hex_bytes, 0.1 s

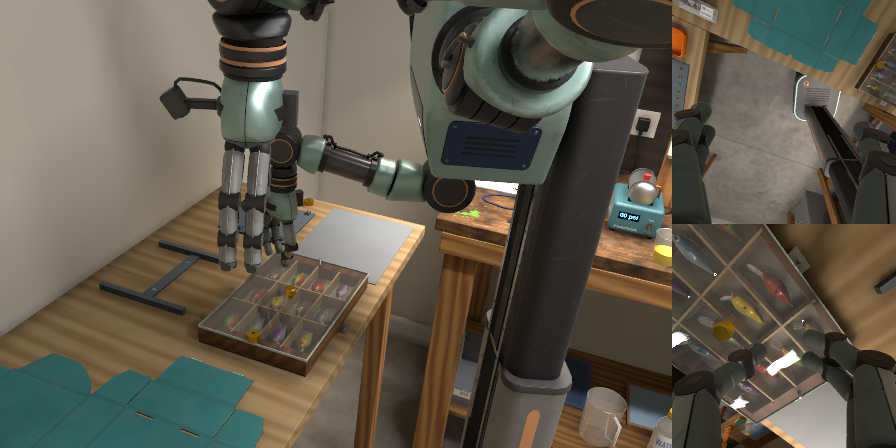R -70 668 1136, 0 100 0, -51 0 86, 33, tips 0 -25 145, 12 25 146, -12 25 146. L -64 302 581, 0 100 0, 3 0 100, 126, tips 0 75 145, 12 -74 147, -12 -74 147. Base. Camera 763, 3 46 89, 100 -7 0

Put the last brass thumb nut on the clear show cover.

7D382F7FE80680178EB7E8007DB80080081580180081B7FF8027F3804800800800000800800800800800800800800800800800800
